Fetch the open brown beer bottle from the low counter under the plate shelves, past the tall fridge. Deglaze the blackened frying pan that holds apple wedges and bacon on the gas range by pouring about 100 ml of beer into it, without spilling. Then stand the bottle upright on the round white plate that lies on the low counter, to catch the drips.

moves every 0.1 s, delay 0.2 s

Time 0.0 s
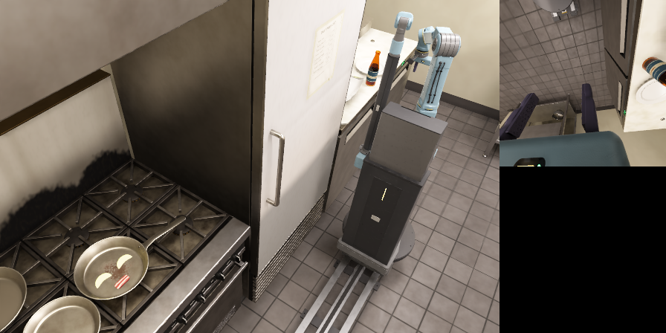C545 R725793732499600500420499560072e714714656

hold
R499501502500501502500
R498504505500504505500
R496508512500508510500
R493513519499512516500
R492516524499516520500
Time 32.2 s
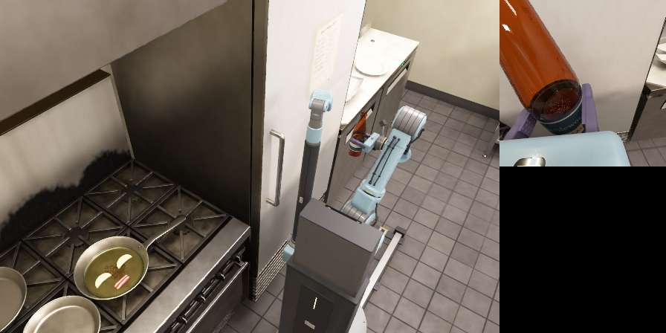C545 R626796612423500563563500577058e643727538

B559499500
B563500500
B564500500
B566499500
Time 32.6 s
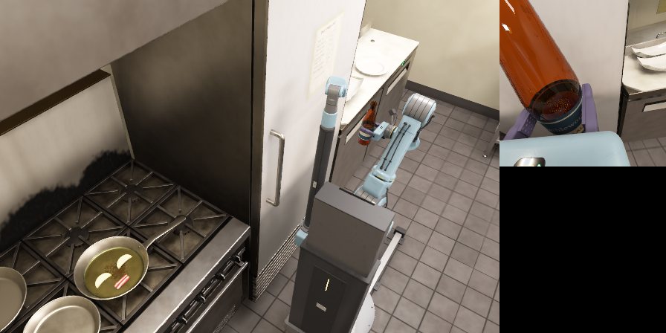C545 R641796632423500563563500577058e658727558

B569499500
B571499500
B570499500
B571499500
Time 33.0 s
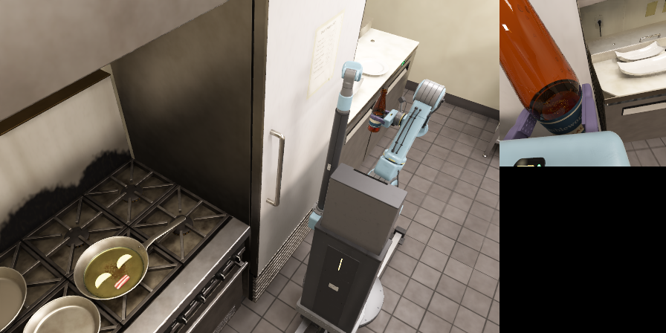C545 R658797657423500563563500577058e675727582

B572499500
B570499500
B571499500
B570499500
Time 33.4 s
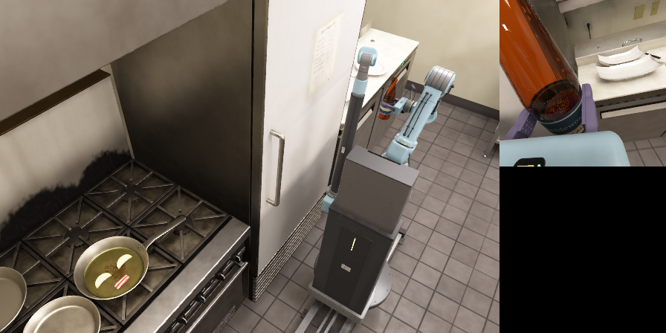C545 R677796682423500563563500577058e694727607

B568499500
B567500500
B565500500
B563499500
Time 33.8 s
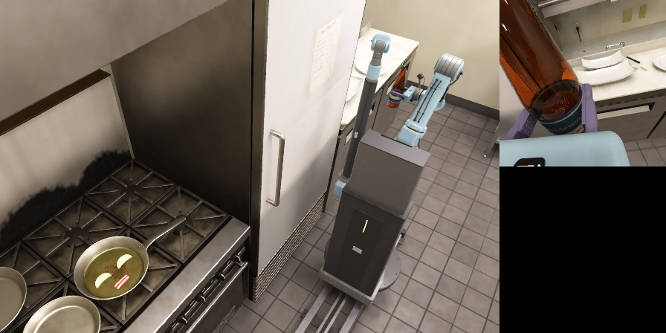C545 R695796707423500563563500577058e713727632

B560499500
B557499500
B555499500
B551500500
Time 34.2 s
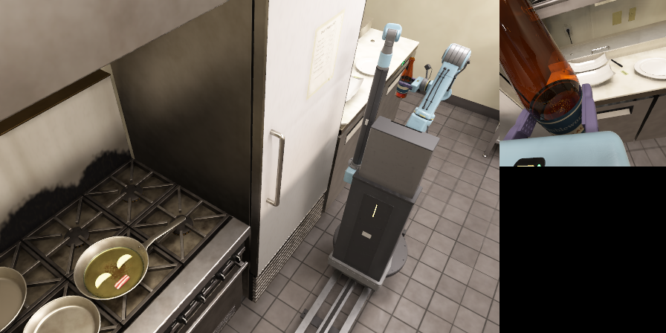C545 R711796729423500563563500577058e729727655

B547500500
B544499500
B539499500
B535500500
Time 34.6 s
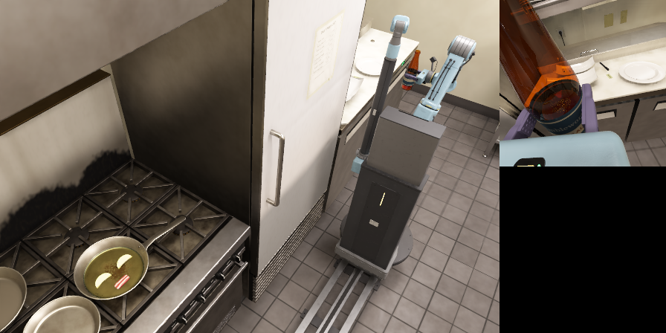C545 R724796747423500563563500577058e742727673

B531500500
B526499500
B521500500
B514500500
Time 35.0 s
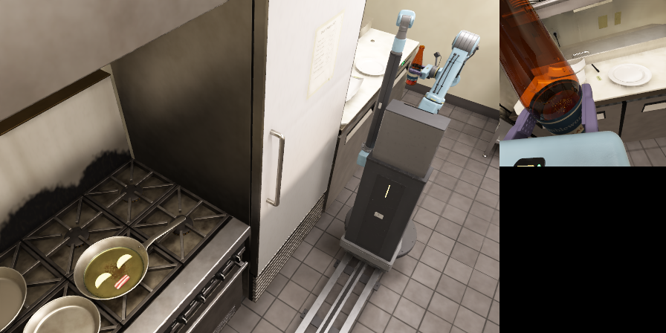C545 R733797759423500563563500577058e752727686

hold
hold
hold
hold
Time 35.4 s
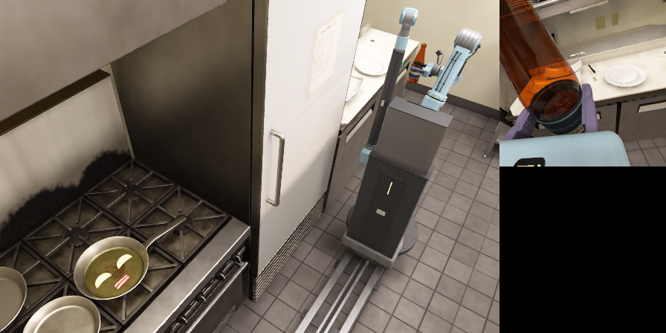C545 R736796762423500563563500577058e756727691

hold
hold
R498500506
R496502513500501500500
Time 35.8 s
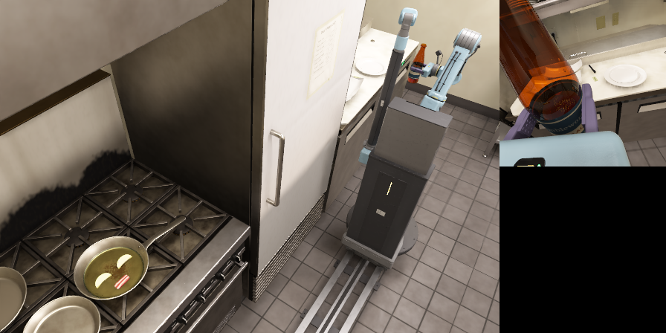C545 R736796762423500563563500577058e755727691

R492504525500502500500
R489505536
R487507544499503500500
R486508549499504500500
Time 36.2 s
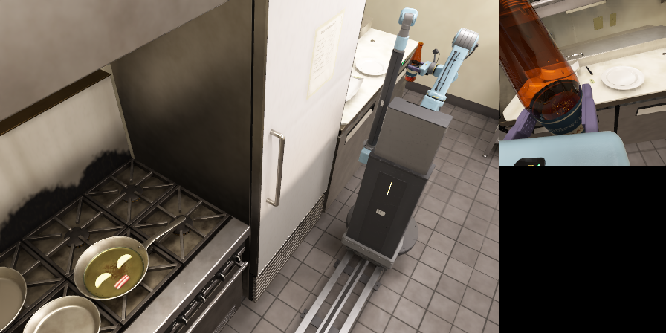C545 R733798770424500565565500576058e755729695

R485508549500503500500
R484508550500503501500
R485508551499504501500
R485507550499504500500
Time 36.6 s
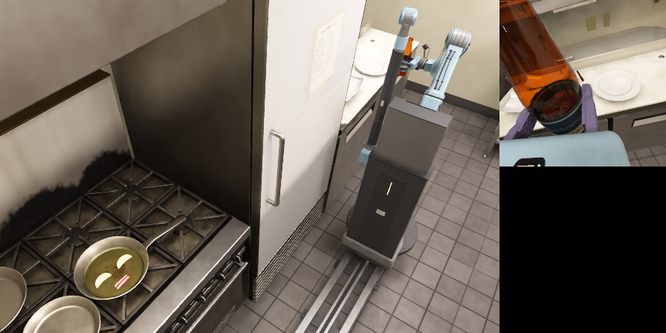C545 R727802792426500568568500574058e753735708

R485507550500503500500
R485508551500503500500
R485508551500504500500
R485507550500504500500
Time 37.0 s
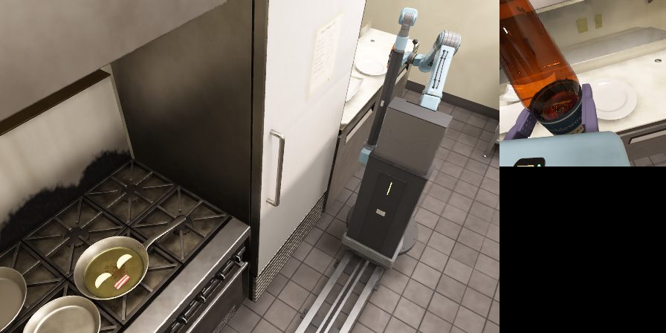C545 R720805814430500571571500570058e749744721

R486508548500504500500
R486509548500503500500
R486511546499503500500
R488514542499503501500
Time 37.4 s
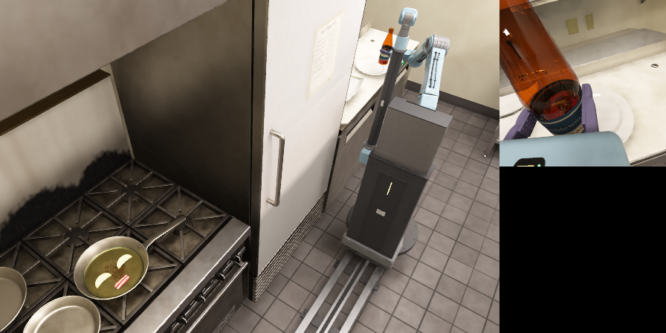C545 R714809836433500575575500567058e744755733

R490519536500503501500
R493524528
R496529516500501500500
R498531506500501500500
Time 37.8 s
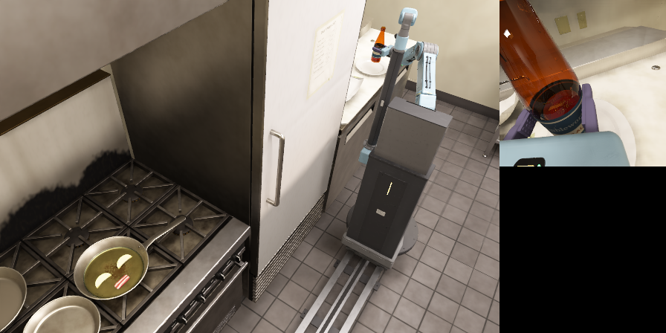C545 R708817853436500577577501564058e738770744

R500525501
R501517500
R501509500
R500504500
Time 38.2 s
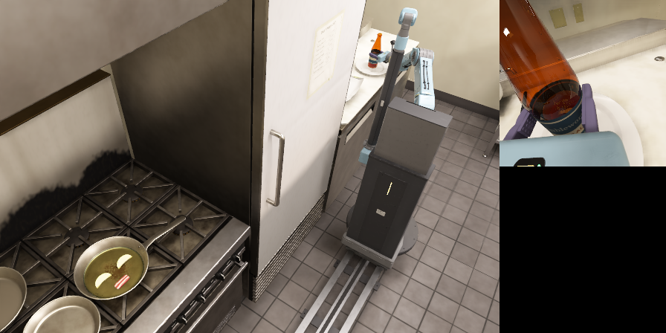C545 R707829856437500578578500563058e738782749

R500501500
hold
hold
R500501500500500500514
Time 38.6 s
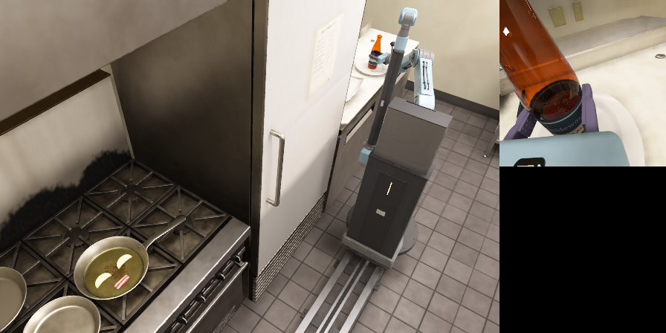C545 R708831856437500578578500563058e738784750

hold
hold
hold
R501500499
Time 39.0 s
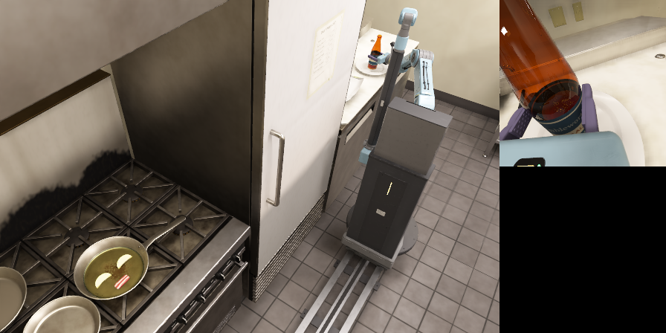C545 R708831856437500578578500563072e738784750

R503500499
R508500494
R515500486
R522498477
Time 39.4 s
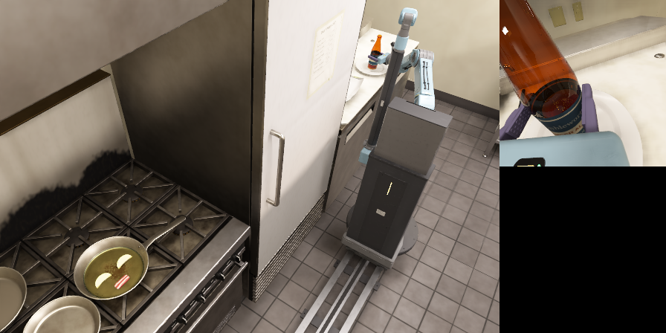C545 R709831856437500578578500563072e739784750

R526497470
R529491465e518472483
R529485464
R525484468
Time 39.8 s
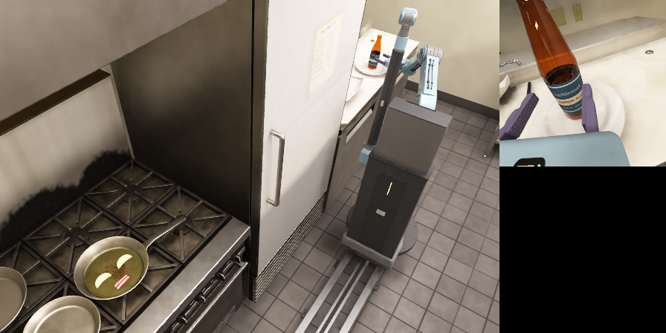C545 R719830845437500578578500563072e745777745

R519488477
R511493487
R504497495
R501499499
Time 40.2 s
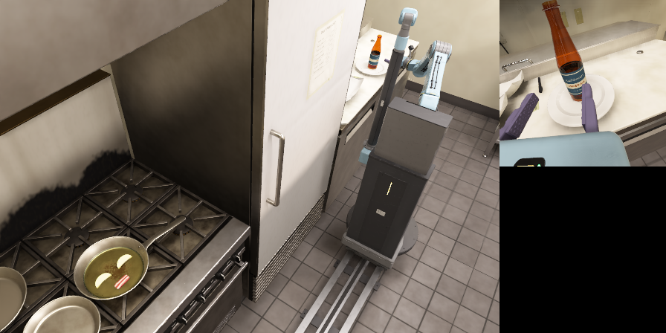C545 R728824833437500578578500563072e752765738

hold
hold
hold
hold
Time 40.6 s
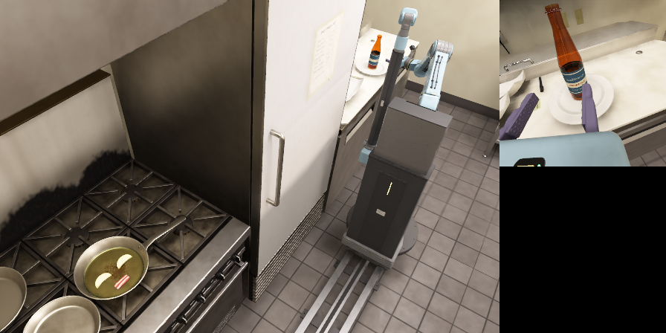C545 R729823832437500578578500563072e752764737

hold
hold
hold
hold
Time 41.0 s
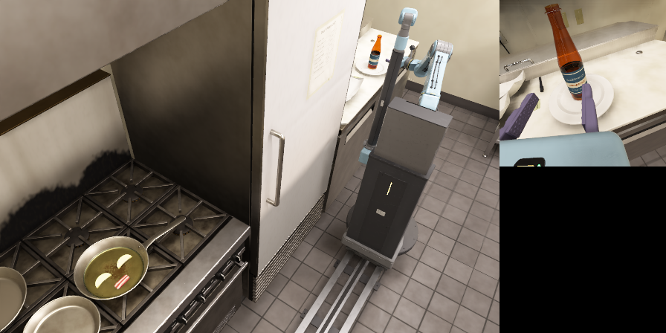C545 R729823832437500578578500563072e752764737

hold
hold
hold
hold
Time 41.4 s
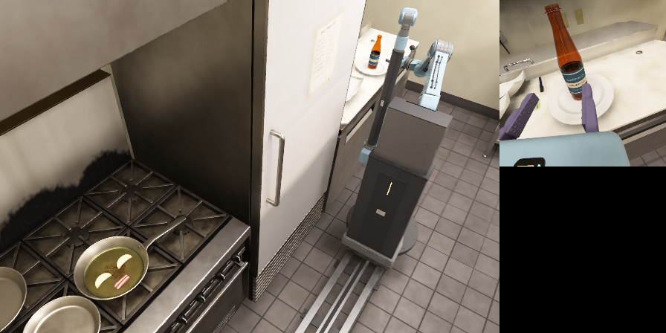C545 R729823832437500578578500563072e752764737

hold
hold
hold
hold
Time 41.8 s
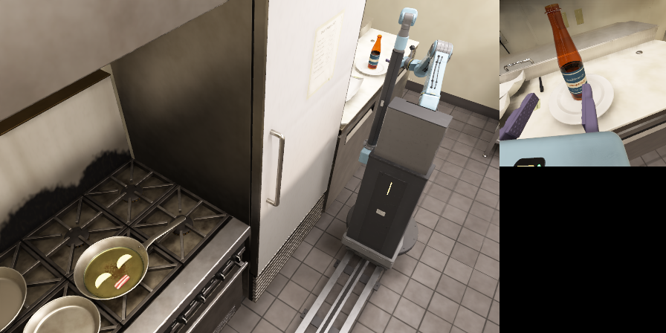C545 R729823832437500578578500563072e752764737

done
